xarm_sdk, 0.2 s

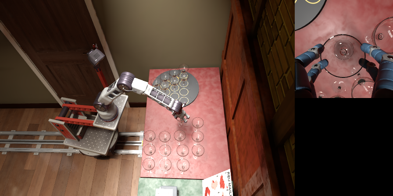R 930 55 142, 9 24 -97, 94 -34 0, 74, tips 19 -48 147, 18 42 147, -18 42 146, -18 -44 146. Base. Camera 1168 -876 1852, -27 50 -82, 95 28 -13
arm.set_servo_cartesian([930.3, 55.3, 142.0, -180.0, -14.9, 69.8])
arm.set_gripper_position(501)
arm.move_thumb(18.9, -48.3, 146.7)
arm.move_index(18.4, 42.1, 146.5)
arm.move_middle(-18.4, 41.6, 146.5)
arm.move_ring(-18.4, -44.0, 146.3)
base.move(0.0, 0.0, 0.0)

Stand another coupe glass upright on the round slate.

arm.set_servo_cartesian([923.3, 107.9, 146.0, -180.0, -14.9, 79.3])
arm.set_gripper_position(401)
arm.move_thumb(18.8, -39.2, 146.7)
arm.move_index(18.4, 26.1, 144.7)
arm.move_middle(-18.4, 25.7, 144.8)
arm.move_ring(-18.4, -26.0, 144.3)
base.move(0.0, -0.1, 0.0)
